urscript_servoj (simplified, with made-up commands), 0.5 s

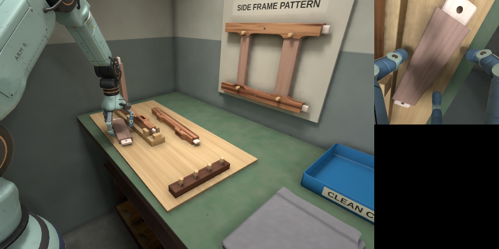R joints -37 34 96 -9 42 -117, 398 317 54, 0 0 -100, -94 35 0, 98, tips 0 -57 147, 49 28 146, -49 29 146. Torso joints 222. Base. Camera 24 -461 467, 64 62 -45, 69 -72 -1
servoj([-0.6432, 0.5942, 1.6812, -0.1567, 0.7327, -2.0338])
rq_move(80)
set_thumb([0.000, -0.057, 0.147])
set_index([0.049, 0.028, 0.146])
set_middle([-0.049, 0.029, 0.146])
set_torso([0.222])
set_base([0.000, 0.000, 0.0000])

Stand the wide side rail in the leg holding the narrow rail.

servoj([-0.6394, 0.6310, 1.6845, -0.1635, 0.6917, -2.0282])
rq_move(79)
set_thumb([0.000, -0.057, 0.146])
set_middle([-0.049, 0.029, 0.147])
set_base([0.000, 0.000, 0.0004])
